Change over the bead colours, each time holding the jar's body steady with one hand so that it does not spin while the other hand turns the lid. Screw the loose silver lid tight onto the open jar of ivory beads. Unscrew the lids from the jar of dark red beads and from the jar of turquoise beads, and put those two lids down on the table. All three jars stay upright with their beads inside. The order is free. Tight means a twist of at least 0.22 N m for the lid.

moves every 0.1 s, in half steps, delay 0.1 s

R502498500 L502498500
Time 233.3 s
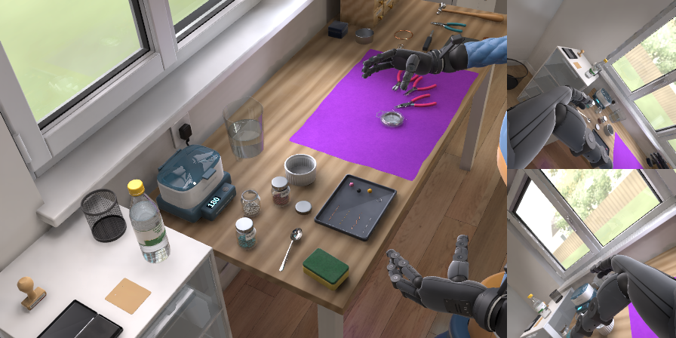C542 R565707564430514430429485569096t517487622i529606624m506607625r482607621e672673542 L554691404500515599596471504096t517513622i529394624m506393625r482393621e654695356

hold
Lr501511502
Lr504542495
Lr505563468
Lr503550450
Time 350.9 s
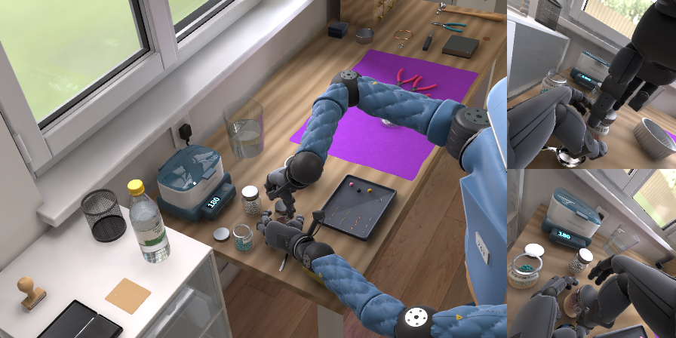C542 R492755502500600500454500589062t517507623i527586625m506586625r487540567e540703548 L492767500513544589599500486061t517492624i527415625m506414625r487460567e554731392

L509494502t500496500i500505500m500505500
L509492504
L509494502t500496500i500505500m500505500
L508496500t500496500i500505500m500506500
Li500505500m500506500
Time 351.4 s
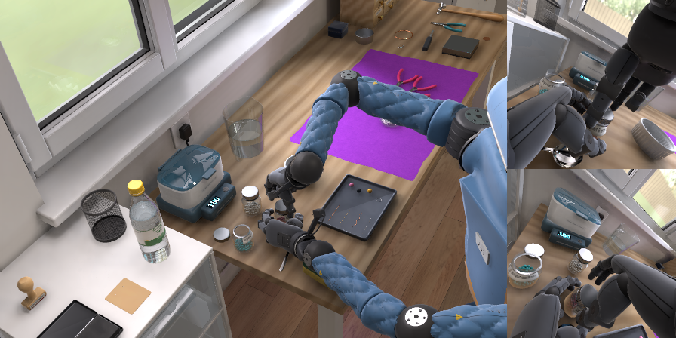C542 R492755502500600500454500589062t517507623i527586625m506586625r487540567e540703548 L493766501513544589599500486053t517488624i527419625m506419625r487460567e554731392

Lt500496500i500505500m500506500
Lt500501500i500505500m500500499
Lt501491499m500506498
Lt503467493i499514497m500516495r500500498
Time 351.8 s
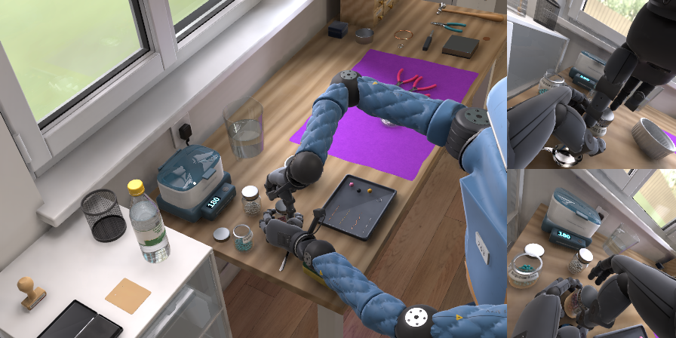C542 R492755502500600500454500589062t517507623i527586625m506586625r487540567e540703548 L493766501513544589599500486048t517488624i526424625m506423625r487460567e555732392

Lt505448481i498524493m500525491r500500497
L506496497t506445476i498528491m500528489
Lt507445474i498530490m500531487r500500497
Lr500500497
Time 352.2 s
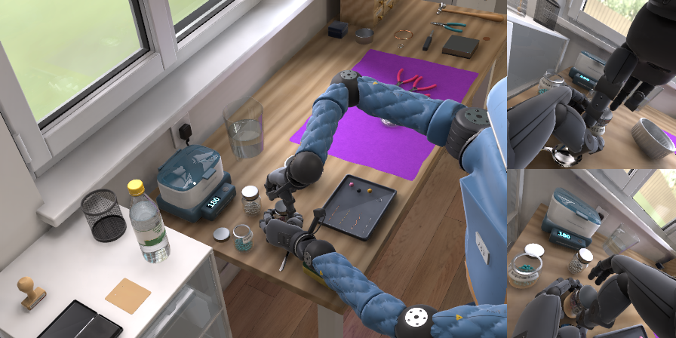C542 R492755502500600500454500589062t517507623i527586625m506586625r487540567e540703548 L493766501513544589599500486042t516483623i526426625m506424624r487460564e555732392

Lt506451479i498527491m500529489r500500497
Lt505458484i498524493m500525491r500500497
Lt504460486i498522494m500524492
R502496498t500503500i500498500m500497500 Lr500499497
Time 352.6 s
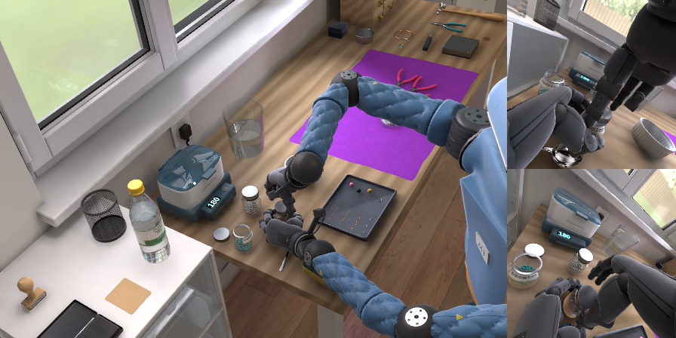C542 R492755502500600500454500589062t517507623i527586625m506586625r487540567e540703548 L493766501513544589599500486042t516483623i526426624m506424624r487460560e555731392

R502496491t500506500i500495500m500495500e494490491
R502496487m500495500e494486491 Lt505457485i498523494m500525492
Rt500505500i500495500m500495500e494492491 Lt506452481i498526492m500527490r500499499
Rt500504500i500495500m500495500
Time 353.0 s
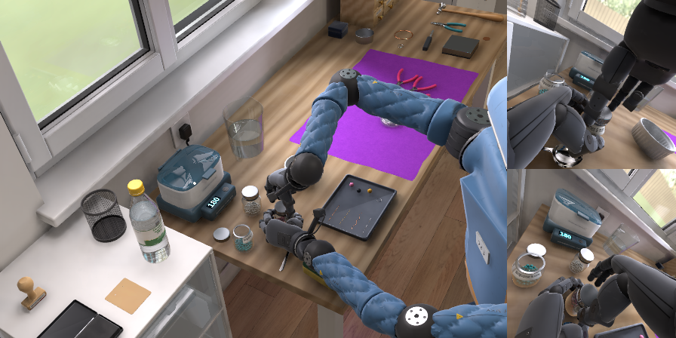C542 R492755500500600500454500589053t517512623i527582625m506581625r487540567e540701547 L493766501513544589599500486042t517483623i526426625m506424625r487459557e555731392

Rt500504500i500495500m500495500 Lt505458486i498522494m500524492r500499499
Rt500504500i500495500m500495500 Lt505454483i498525493m500526491r500499499
Rt500504500i500495500m500495500 Lt506450479i498527492m500529489
Rt500504500i500495500m500495500
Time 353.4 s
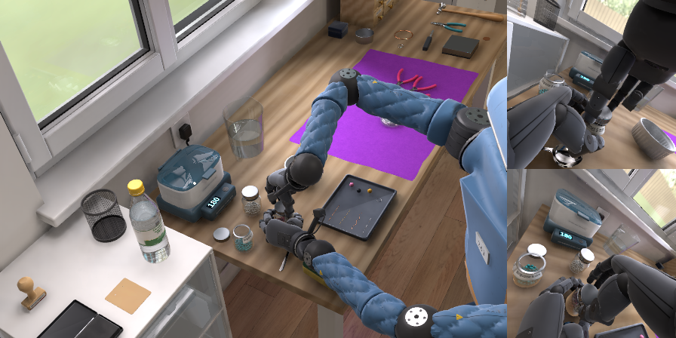C542 R492755500500600500454500589042t517516623i526576625m506575625r487540567e539701547 L493766501513544589599500486042t517483623i526426625m506424625r486457556e555731392

Rt500499500i499495500m500495500 Lt505456484i498524493m500525491
Ri499494500m500500499 Lt506452481i498526492m500527490
Rt501511498i500495499m500495498 Lt507448477i498529491m500530488
Rt503535491i499486496m500486495r500500498 Lt507445474i498530490m500531487
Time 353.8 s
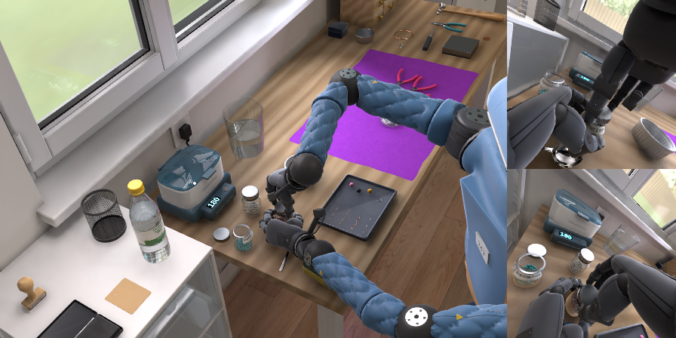C542 R492755500500600500454500589038t517516623i526571625m506572624r487540567e539701547 L493766501513544589599500486042t517483623i526426625m506424625r486457556e555731392

R504496497t504543485i499481494m500481493r500500497
Rr500500497
Rt504541485i498479493m500479492r500500497
Rr500500497
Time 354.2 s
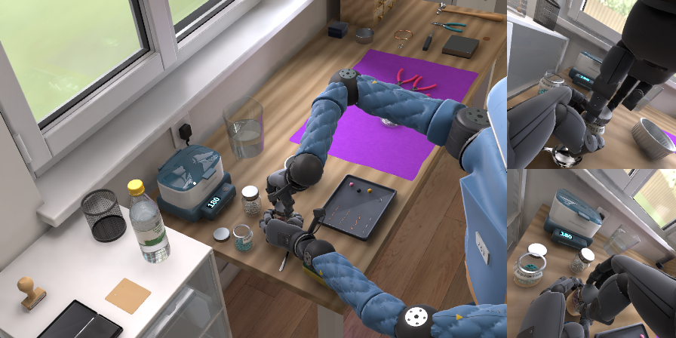C542 R492755500500600500454500589034t516520623i526571625m506572624r487540564e539701547 L493766501513544589599500486041t516483623i526426625m506424624r486457556e555731392

Rr500500497
Rt506546481i498477492m500477491r500500497
Rt507550477i498474491m500475489r500500497
Rt507552474i498473490m500473488
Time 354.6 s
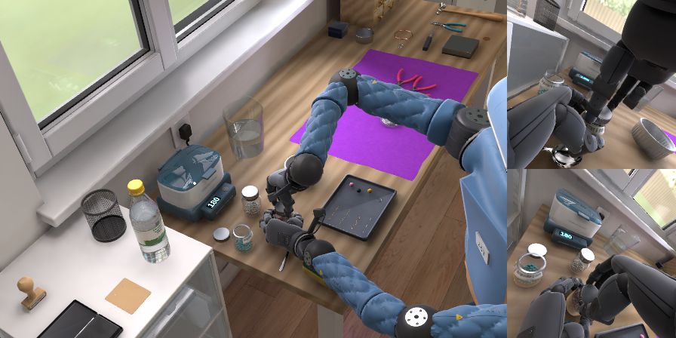C542 R492755500500600500454500589034t516520623i526570624m506571624r487540560e539701547 L493766501513544589599500486041t516483623i526426625m506424624r486457556e555732392

R502496500t508554472i498472489m500472487r500501498
R502504500
R502510500r500501499e500496500
R504510499500488500500e505488505
R506508499500478500500r500501499e511490514
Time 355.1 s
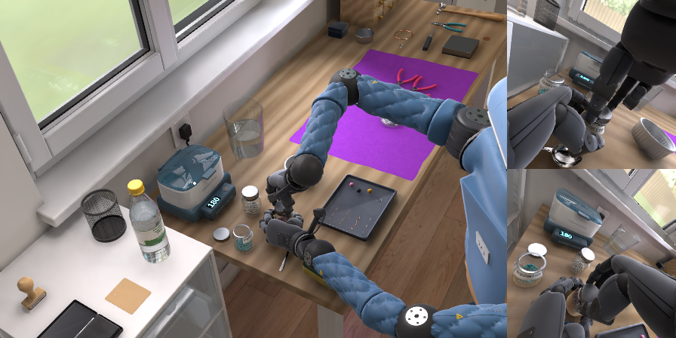C542 R492755500500600500454500589033t516520623i526570624m506571624r487541557e539700547 L493766501513544589599500486041t516483623i526426625m506424624r486457556e555731393

R504508501500474500500
R504508501500472498500
R504508501500472498500
R504508501500474500500
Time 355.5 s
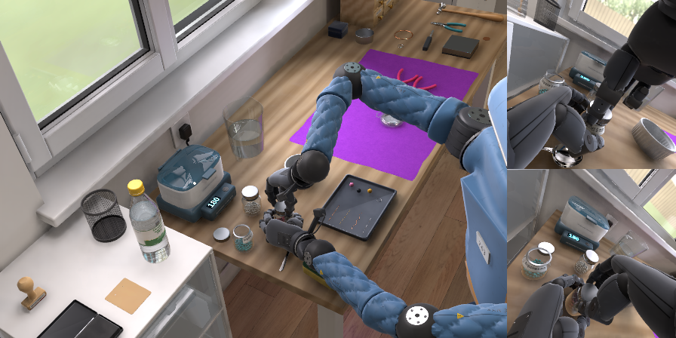C542 R493756501499600500440500580033t520520623i526570624m506570624r486542556e542698550 L493766501513544589599500486041t516483623i526426625m506424624r486457556e555731393

R504508499502478500500t501553473i498471489m500475489r500501500
R504508499502482498500
R504508499500484498500
R506508499500486498500
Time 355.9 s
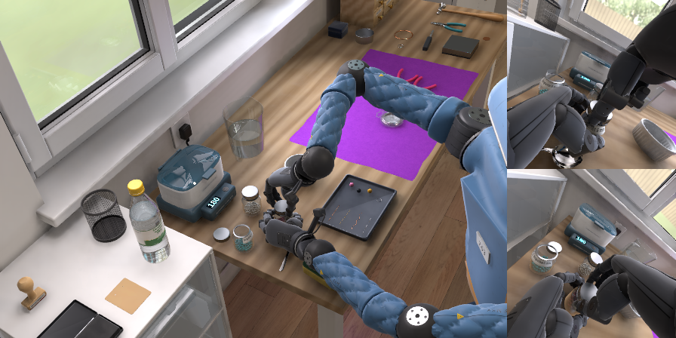C542 R493756501499600500429499570032t523521623i526571624m506569624r486543556e545699554 L492766501512544589599500487041t517483623i526427625m506425624r486457556e555732393

hold
Rt498553473 Li498528490m500529489
hold
hold
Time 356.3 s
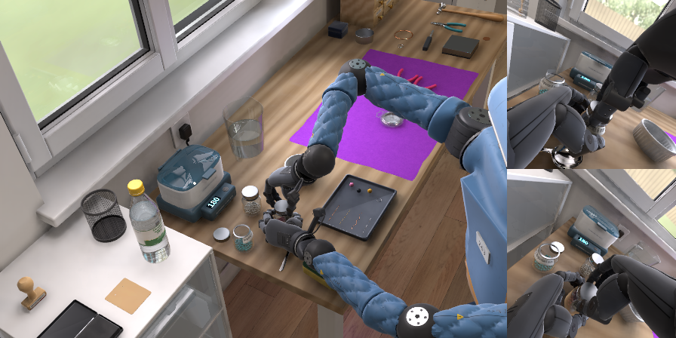C542 R493756501499600500426499567032t523521623i526571624m506569624r486543556e546699555 L492766501512544589599500487041t517484623i526428624m506425624r486457556e555732393

R506508499500492498500t497553472
R506508499500490498500
R506506499502490498500
R506506499502488498500
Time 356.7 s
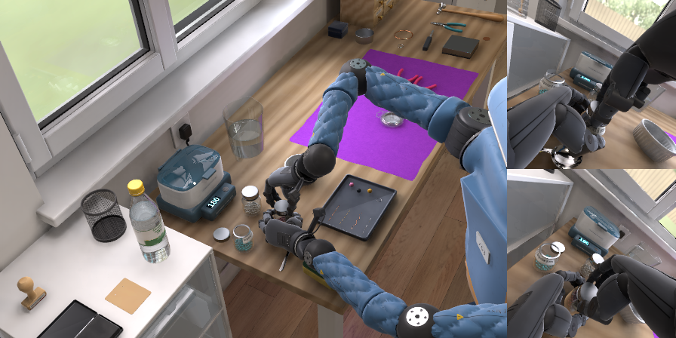C542 R493756501499600500425499566033t521521623i526571624m506569624r486543556e547699555 L492766501512544589599500487041t518484623i526428624m506425623r486457556e555732393

R506506499500488498500
R506506501500490498500t498553473
hold
R506506499502492498500
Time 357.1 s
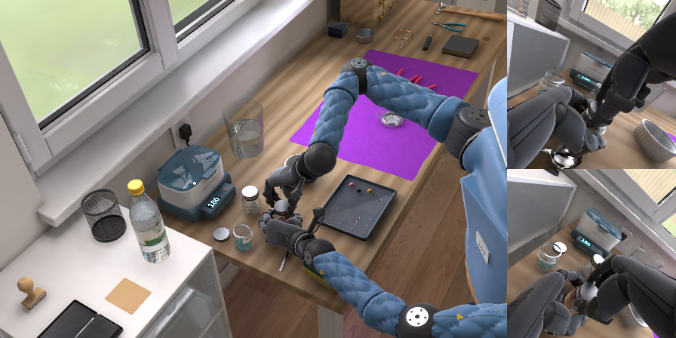C542 R493756501499600500422499563033t521521623i526571624m506569624r486543556e547700556 L492766502511544589599500487041t518484624i526428624m506426623r486457556e555733393

Rt497553472
R506506499500494498500
R506506499500494498500
R506506499500490498500
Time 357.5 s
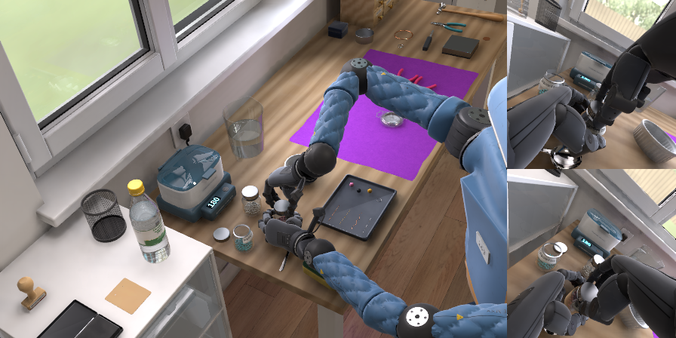C542 R493756501499600500422499562033t518521623i526571624m506569624r486543556e547700556 L492766502511544589599500488041t519484624i526428624m506426623r486457556e555733394

R506506499502486498500 Lt504444474i498526491m500527491
R506506499502484498500
R506506499500484498500
R504506497498486498500t511546476i497464486m500476488 Lt505443471i498527490m500530489
